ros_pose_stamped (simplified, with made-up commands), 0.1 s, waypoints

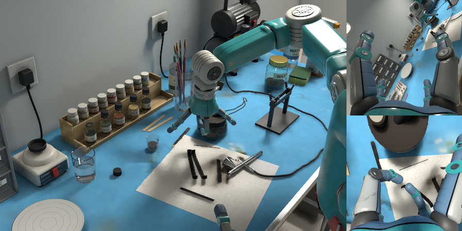R 308 -545 63, 0 -10 -99, -11 99 -10, 10, tips 0 -12 111, 96 0 108, 0 12 111, -93 0 111. L 401 82 293, 12 -99 -7, -99 -11 -10, 126, tips 0 73 123, 73 0 123, 0 -73 123, -73 0 123. Camera 506 482 787, -9 -83 -55, -100 10 2
right_pose: {position: {x: 0.3083, y: -0.5448, z: 0.0628}, orientation: {x: 0.053, y: -0.997, z: 0.051, w: 0.003}}
right_gripper: {position: 0.0103}
right_thumb: {thumb_x: 0.0000, thumb_y: -0.0122, thumb_z: 0.1109}
right_index: {index_x: 0.0963, index_y: 0.0000, index_z: 0.1083}
right_middle: {middle_x: 0.0000, middle_y: 0.0116, middle_z: 0.1112}
right_ring: {ring_x: -0.0933, ring_y: 0.0000, ring_z: 0.1111}
left_pose: {position: {x: 0.4011, y: 0.0823, z: 0.2933}, orientation: {x: 0.522, y: -0.513, z: 0.533, w: 0.425}}
left_gripper: {position: 0.1261}
left_thumb: {thumb_x: 0.0000, thumb_y: 0.0727, thumb_z: 0.1231}
left_index: {index_x: 0.0728, index_y: 0.0000, index_z: 0.1231}
left_middle: {middle_x: 0.0000, middle_y: -0.0728, middle_z: 0.1231}
left_ring: {ring_x: -0.0728, ring_y: 0.0000, ring_z: 0.1231}

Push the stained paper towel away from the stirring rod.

right_pose: {position: {x: 0.3091, y: -0.5489, z: 0.0309}, orientation: {x: 0.054, y: -0.997, z: 0.051, w: 0.002}}
right_gripper: {position: 0.0105}
right_thumb: {thumb_x: 0.0000, thumb_y: -0.0121, thumb_z: 0.1110}
right_index: {index_x: 0.0966, index_y: 0.0000, index_z: 0.1089}
right_middle: {middle_x: 0.0000, middle_y: 0.0118, middle_z: 0.1114}
right_ring: {ring_x: -0.0958, ring_y: 0.0000, ring_z: 0.1089}
left_pose: {position: {x: 0.4012, y: 0.0821, z: 0.2932}, orientation: {x: 0.521, y: -0.513, z: 0.533, w: 0.425}}
